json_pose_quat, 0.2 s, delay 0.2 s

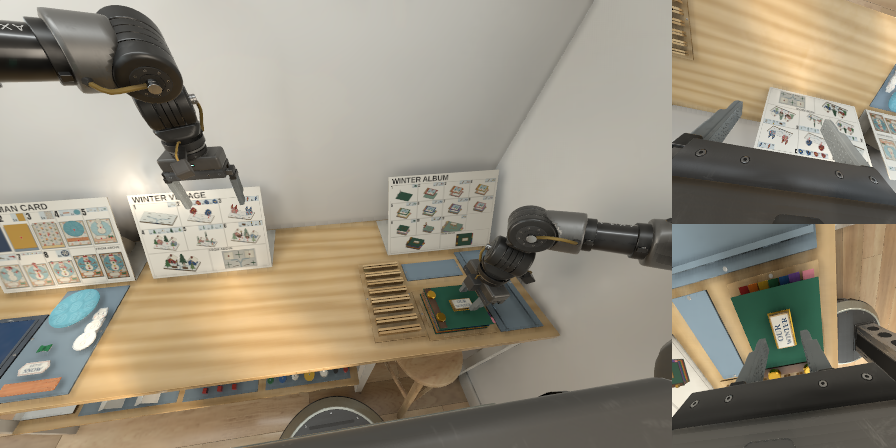R 381 -435 92, 0 0 -100, -100 1 0, 46. L 563 219 379, 0 0 -100, 0 100 0, 110. Base. Camera 131 -10 715, 69 -9 -72, -13 -99 0
{"right": {"position": [0.381, -0.435, 0.092], "rotation": [0.001, -0.704, 0.710, -0.001], "gripper": 0.046}, "left": {"position": [0.563, 0.219, 0.379], "rotation": [0.001, 0.000, -1.000, 0.000], "gripper": 0.110}, "base": [0.000, 0.000, 0.000]}

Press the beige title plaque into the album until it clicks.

{"right": {"position": [0.365, -0.444, 0.166], "rotation": [-0.001, -0.704, 0.710, 0.000]}, "left": {"rotation": [0.000, 0.000, -1.000, 0.000]}}
